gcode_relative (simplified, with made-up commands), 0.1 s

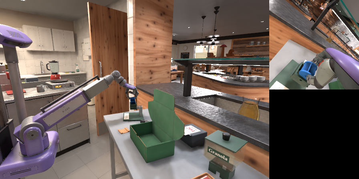R 724 114 177, 11 -4 -99, 95 -30 12, 35, tips 16 20 122, 24 69 123, 6 69 123, -7 29 64, -17 31 57. Base. Camera 343 -913 482, 35 91 -21, 93 -36 -1

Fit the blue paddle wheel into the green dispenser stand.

G91 G1 X1.4 Y-0.6 Z-3.9 A0.5 B1.7 C0.0 S19.6
